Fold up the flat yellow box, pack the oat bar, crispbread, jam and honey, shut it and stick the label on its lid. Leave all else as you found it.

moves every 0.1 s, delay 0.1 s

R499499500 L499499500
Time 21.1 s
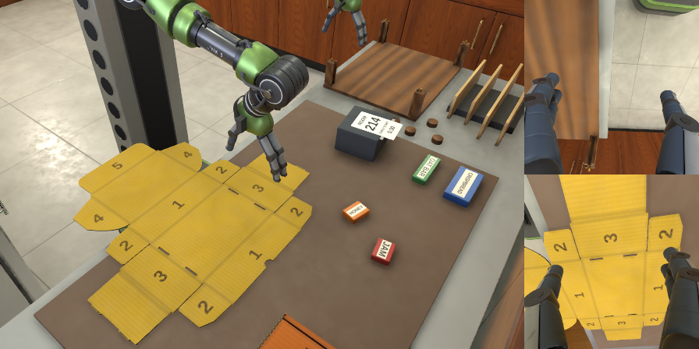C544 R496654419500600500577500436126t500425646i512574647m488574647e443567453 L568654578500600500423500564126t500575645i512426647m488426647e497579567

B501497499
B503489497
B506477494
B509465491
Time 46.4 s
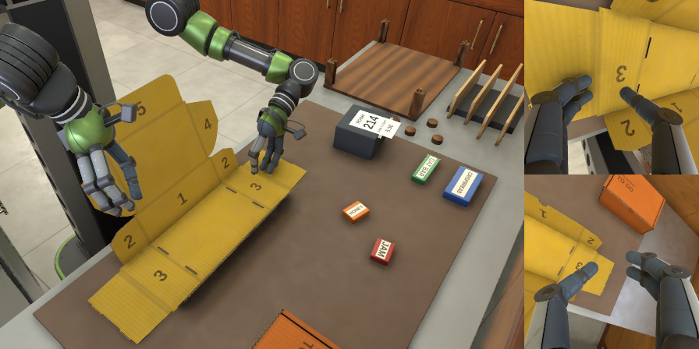C544 R451622354539585464486467407030t500476646i512523647m488524647e365597410 L501669432475591467445459427052t500521646i512452649m488452650e447598489

R529568536531517506500t500503500i500497500m500497500 L552494513524487494500i500525499m500524499
R529569539530518507500t500504499i500496499m500496499 L551500504526476500500i500529499m500530498
R528569542530520508500t500512496i500490497m500490497 L547501492527466504500i500520498m500523497
R526568544530522509500t500501500i500499500m500499500 L541501480525459507500i500510499m500512498
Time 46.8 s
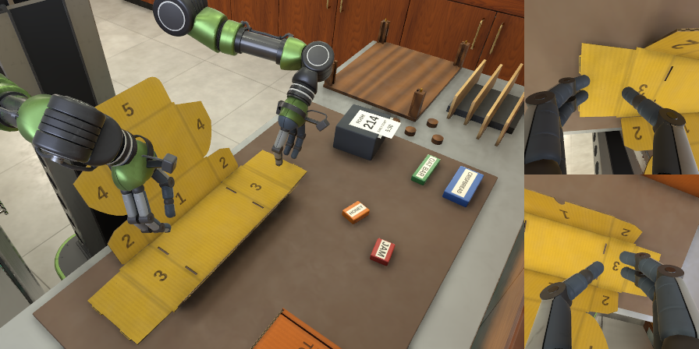C544 R460645366527596490468499405018t500483645i512517646m488517646e371596406 L518667436483598489457483411034t500522646i512472648m488471648e457595485

R524567547530523511500t500507497i500494498m500495498 L535501471523454508500
R517555541525520510500t500495503i500503502m500503502 L526500471517461506500
R509534527516513507500t500496502 L514499480509475503500
L505499491503489501500
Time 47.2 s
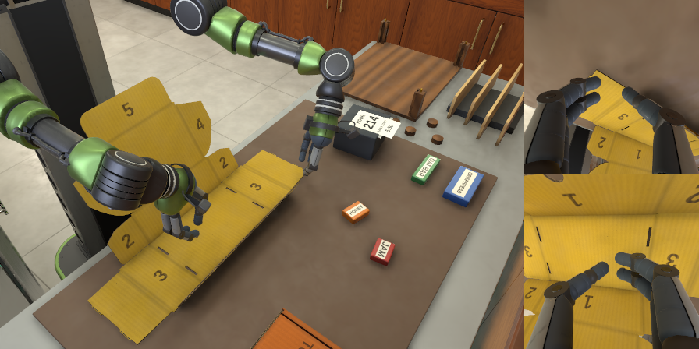C544 R468666381515597516444522420010t500487644i512513646m488514645e379593403 L530668428476597505503506400027t500522646i512478647m488478647e467592478

R500503504 L499499499
hold
hold
hold
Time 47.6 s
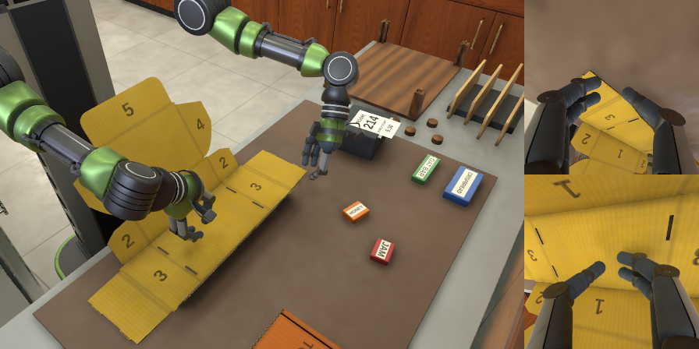C544 R468668383515597519441524423015t500483645i512515647m488516646e380593403 L530668427475597504509507401027t500522646i512478647m488478647e467592478

hold
hold
R498499500 L499500499
hold
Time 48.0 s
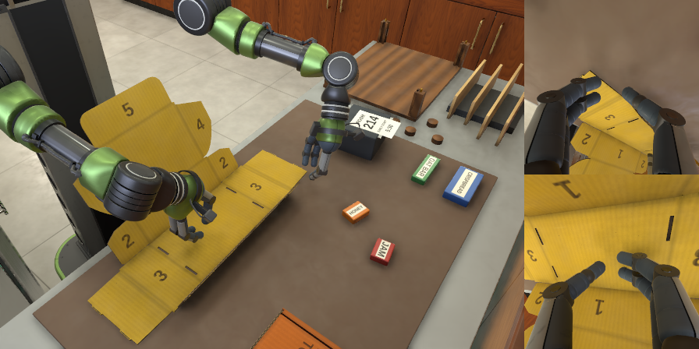C544 R468668382515597519442524422015t500483645i512515647m488516646e380593403 L531668427475597504509507401027t500522646i512478647m488478647e467592478

hold
R498500500 L499499500
hold
hold
R501513500500499500500
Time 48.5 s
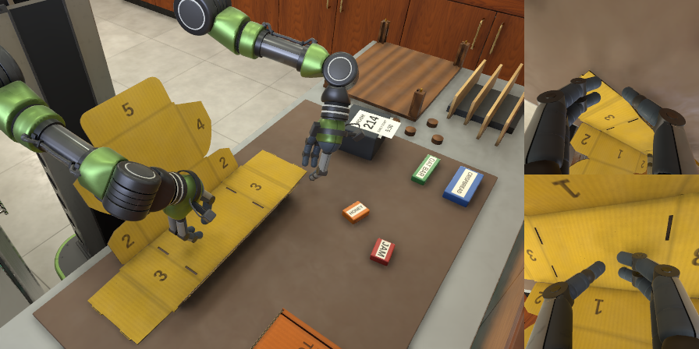C544 R468668382515597519442524422015t500483645i512515647m488516646e379593403 L531668427475597504509507401027t500522646i512478647m488478647e467592478

R502526500 L497500498
R502531501 L488507486501499500500
R501526500 L478513474
R500516500 L468512473499500499500
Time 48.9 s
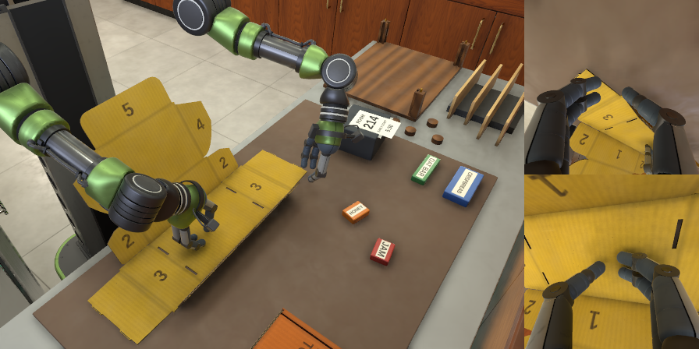C544 R469676382514597519442524422014t500483645i512513645m488514645e384592400 L528670423475597505509507401027t500522646i512478647m488478647e466592477

Ri500503501 L462506482497503498500
R499509502i500505503m500505503 L459501499492507496500
Ri500508504m500507504 L459497512488511494500
Ri500509505m500509505 L461497515484514492500
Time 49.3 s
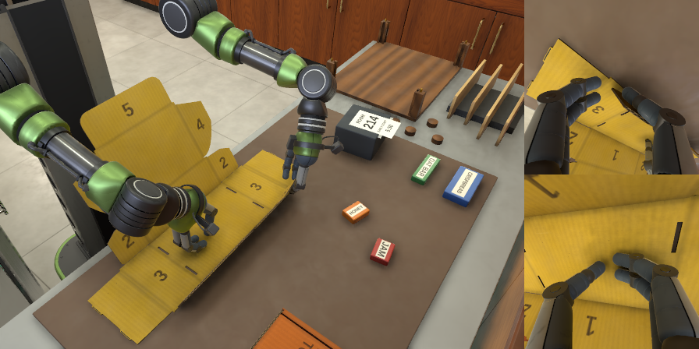C544 R469677382514597519442524422010t500483645i512510643m488510643e384591400 L515671420479598500503500400027t500523646i512478647m488478647e455595481

Ri500511505m500510505 L463497510482515490500
Ri500512506m500511506 L464498496482514489500
Ri500512506m500512506 L464498483484511490500
Ri500513506m500512506 L468499469489505492500
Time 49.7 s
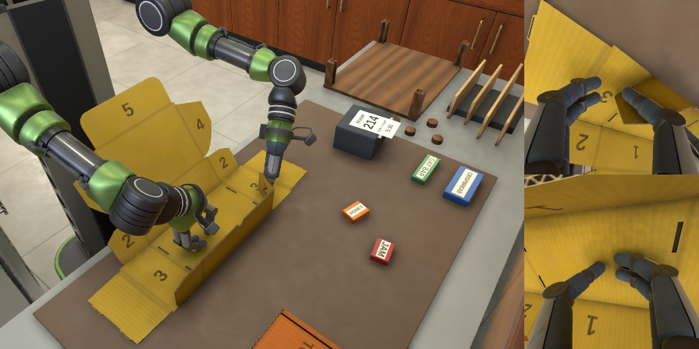C544 R469676382514597519442524422012t500483645i512511645m488512644e384591400 L503670420490598483487481403027t500522646i512478647m488478647e440598490

Ri500514505m500513506 L473501460493499494500
Ri500514505m500513506 L484505453496493496500
Ri500515505m500514506 L493508453498491497500
Ri500516505m500515506 L499507466499492498500
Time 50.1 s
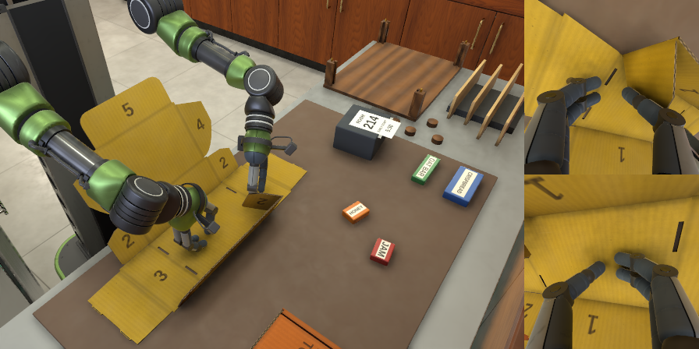C544 R469676382514597519442524422012t500483645i512512645m488512645e385591400 L496671406497597477489476403026t500522645i512478647m488478647e438598491

Ri500517505 L501502484500496499500
Rm500516506 L502491514500503501500
Ri500518506m500517506 L505481537500508502500
Ri500519506m500518506 L515479552502509504500t500501500
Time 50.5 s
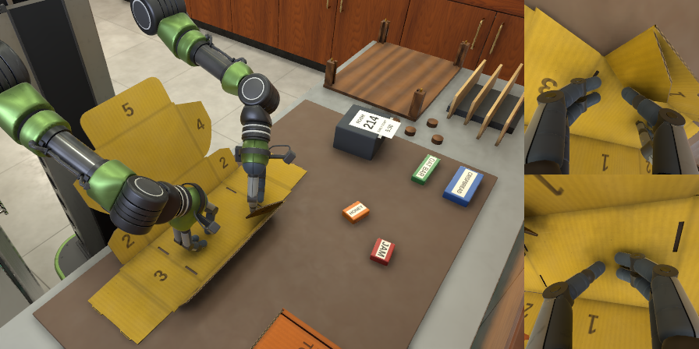C544 R469676382514597519442524422013t500483645i512512645m488513645e385591400 L497669406497597477489476403026t500522645i512478647m488478647e438598491

Ri500520506 L525483556505507505500
Rm500519506 L524492559505509502500
Ri500520505 L516500562503512498500
Ri500521505m500519506 L501507566500517493500
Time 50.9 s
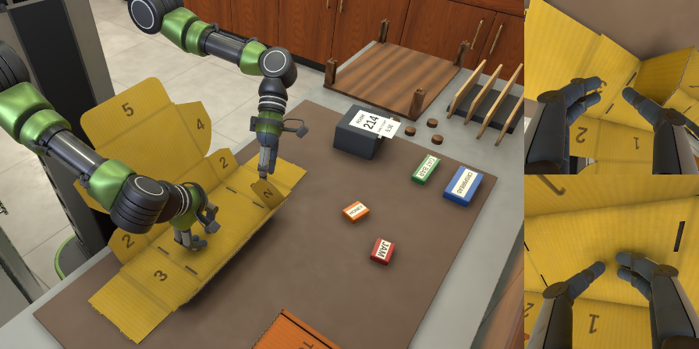C544 R469676382514597519442524422014t500483645i512513646m488514646e384591400 L504666426492598481480479404027t500523645i512478647m488478647e437598492

L488511566497520491500
Ri500522505m500520506 L474512561494521494500
L463511555492519499500
Ri500522505m500520506 L454510548491517505500
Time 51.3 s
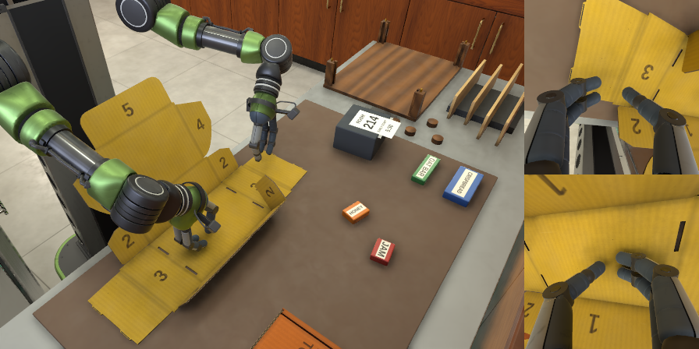C544 R469675382514597519442524422014t500483645i512514646m488514646e385591400 L497669446495597476458476413027t500523645i512478647m488478647e427598495

Ri500522505m500521506 L449509540491515509500
L449508518493512509500
Ri500523505 L456507495495508507500
Rm500521505 L480504476498505504500
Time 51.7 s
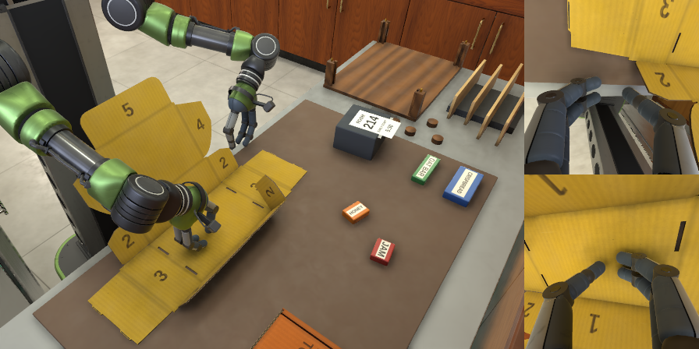C544 R469675383514597519442524422015t500483645i512515646m488515646e385591400 L481671455483593469448464422027t500523645i512478647m488478647e419596495

Rm500522505 L506501468
Ri500523505 L528499465500502501500
L536500463500503501500
Ri500523504 L533499459501507500500
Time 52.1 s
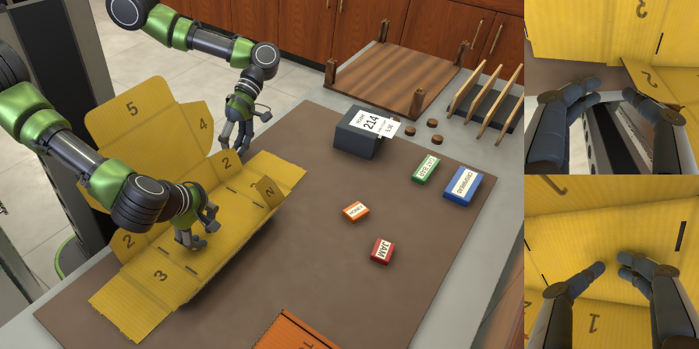C544 R470675383514597519442524422015t500483645i512515646m488515646e385591400 L485672444480593469446463424027t500522645i512478647m488478647e427598495

Rm500522505 L524497453502511499500
Ri500523504 L508494450503516497500
Ri500523505 L493493449504519496500
L478495453506523495500
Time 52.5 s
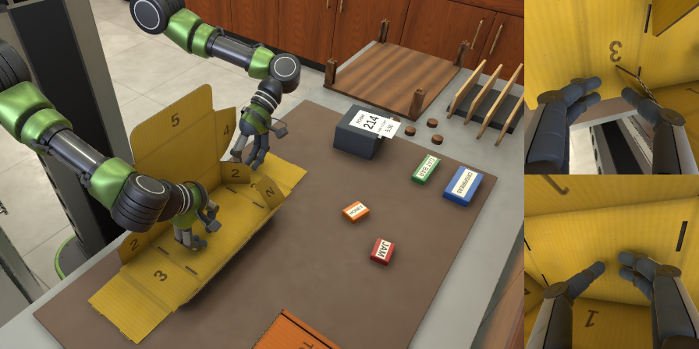C544 R470675383514597519442524422016t500483645i512516646m488516646e385591400 L490670429478594475434467433026t500521645i512478647m488478647e440598491

L469498460506525494500
L463503469506527493500
R496509499 L462507478506526493500
R495491495501502501500 L472506487504519495500
